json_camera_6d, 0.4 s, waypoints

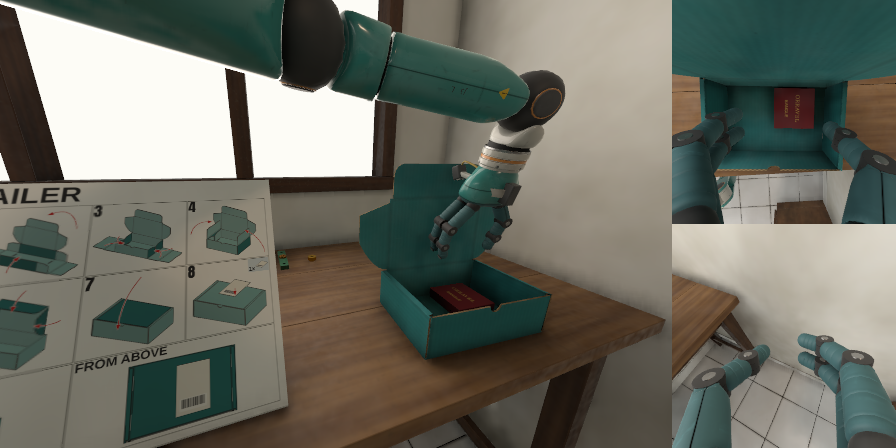R 544 94 63, 56 48 68, 71 16 -69, 30, tips 0 -24 145, 12 23 147, -12 23 147. L 242 39 419, -6 86 51, 98 -6 21, 89, tips 0 53 146, 12 -53 147, -12 -53 147. Base. Head 46 14. Camera 283, 0 -97 -24
{"right": {"position": [0.544, 0.094, 0.063], "rotation": [0.437, -0.865, 0.248, 0.707, 0.160, -0.689], "gripper": 0.030, "thumb": [0.000, -0.024, 0.145], "index": [0.012, 0.023, 0.147], "middle": [-0.012, 0.023, 0.147]}, "left": {"position": [0.242, 0.039, 0.419], "rotation": [-0.212, -0.509, 0.834, 0.975, -0.059, 0.212], "gripper": 0.089, "thumb": [0.000, 0.053, 0.146], "index": [0.012, -0.053, 0.147], "middle": [-0.012, -0.053, 0.147]}, "base": [0.000, 0.000, 0.000], "head": [0.798, 0.245]}

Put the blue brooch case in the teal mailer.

{"right": {"position": [0.543, 0.093, 0.063], "rotation": [0.435, -0.866, 0.247, 0.707, 0.158, -0.689], "gripper": 0.030, "thumb": [0.000, -0.024, 0.145], "index": [0.012, 0.023, 0.147], "middle": [-0.012, 0.023, 0.147]}, "left": {"position": [0.172, -0.025, 0.384], "rotation": [-0.100, -0.508, 0.855, 0.994, -0.018, 0.105], "gripper": 0.085, "thumb": [0.000, 0.051, 0.146], "index": [0.012, -0.050, 0.147], "middle": [-0.012, -0.050, 0.147]}, "base": [0.000, 0.000, 0.000], "head": [0.795, 0.245]}
